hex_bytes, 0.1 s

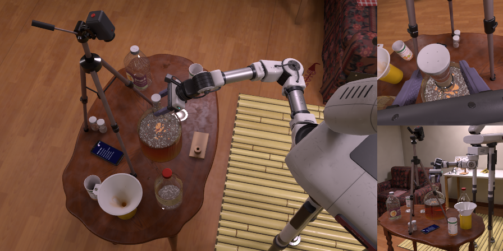R -117 1311 861, -77 64 -2, -3 -1 100, 66. Base. Camera 1639, 0 86 51, 100 0 0

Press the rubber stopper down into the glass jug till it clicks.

7CF802831800800800667800800800
